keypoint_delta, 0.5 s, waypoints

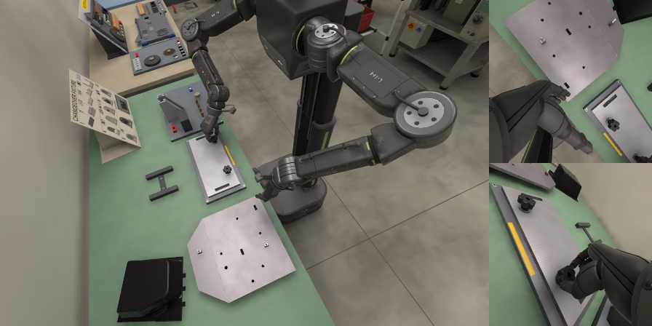R -222 765 681, 0 100 0, -65 0 -76, 10, tips 13 25 103, 13 58 105, 5 37 53, -8 35 48, -18 34 43. L -30 680 385, -53 48 69, -4 -83 55, 81, tips 13 11 103, 17 -89 104, 3 -90 105, -11 -90 102, -24 -88 86. Base. Camera 1701, -9 82 57, 99 11 0

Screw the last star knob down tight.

R498499500498500483501500513t507540474i509455470m500500500r499501499l500500500 L499500500t500500500i500500500m500501500r500501500 B500500500
